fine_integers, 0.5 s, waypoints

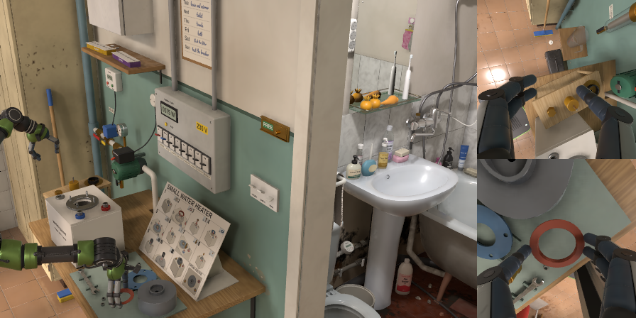R 409 -337 67, 5 -2 -100, -81 -59 -3, 80, tips 0 -48 145, 12 49 147, -12 49 147. L 606 440 297, 32 13 -94, 85 -48 22, 61, tips 0 40 145, 12 -39 146, -12 -39 146. Base. Camera -408 -1610 1207, 68 62 -40, 67 -74 1
40856,-33678,6684,-27874,14267,-845,8015,0,-4847,14538,1152,4901,14659,-1151,4855,14650,60621,44049,29739,25995,15748,5241,6135,0,3973,14524,1151,-3872,14643,-1151,-3871,14642,0,0,0

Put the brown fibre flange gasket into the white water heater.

45808,-18699,18681,-28141,9524,-4455,6519,0,-4479,14544,1151,4616,14663,-1151,4568,14653,60615,44076,29725,25991,15747,5238,6148,0,3978,14509,1152,-3868,14649,-1152,-3868,14649,-4,-9,-1
